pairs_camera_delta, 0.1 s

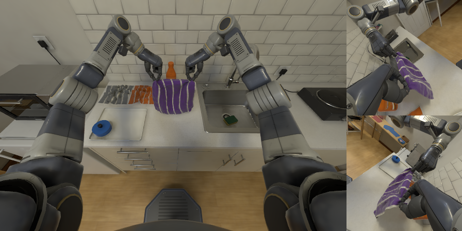R 95 -189 591, -1 62 79, -100 -1 0, 0, tips 16 40 123, 17 54 124, 7 45 63, -10 43 56, -22 42 51. L -89 -190 591, 1 62 79, -100 0 1, 0, tips 16 -40 122, 17 -55 124, 7 -45 63, -10 -43 56, -22 -41 51. Base. Head 0 52. Camera 1540, 0 -62 -79

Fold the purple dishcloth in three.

R: position x=+1 y=-5 z=+6 rotation rx=+2.9 ry=+0.4 rz=-0.3 thumb thumb_x=+2 thumb_y=+22 thumb_z=-11 index index_x=+4 index_y=-22 index_z=-11 middle middle_x=+0 middle_y=+0 middle_z=+0 ring ring_x=+0 ring_y=+0 ring_z=+0 little little_x=+0 little_y=+0 little_z=+0 | L: position x=-1 y=-6 z=+7 rotation rx=+2.4 ry=-0.4 rz=+0.3 thumb thumb_x=+2 thumb_y=-22 thumb_z=-10 index index_x=+3 index_y=+22 index_z=-11 middle middle_x=+0 middle_y=+0 middle_z=+0 ring ring_x=+0 ring_y=+0 ring_z=+0 little little_x=+0 little_y=+0 little_z=+0 | base forward=+0 left=+0 turn_left=+0.0
